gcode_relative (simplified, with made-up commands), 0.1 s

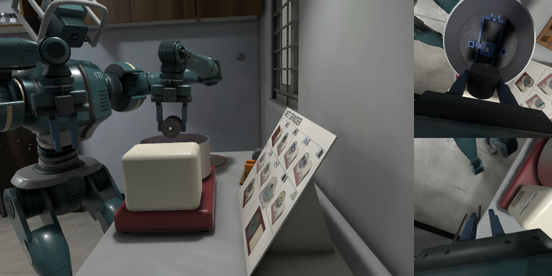R 325 -180 229, -1 1 -100, 26 97 1, 26. L 383 110 226, -4 -5 -100, 82 57 -6, 57. Base. Camera 1026 -545 379, -61 77 -20, 79 61 -5

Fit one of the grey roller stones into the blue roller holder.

T2 G91 G1 X-0.5 Y-1.2 Z-13.4 A0.0 B0.0 C0.0 S43.3
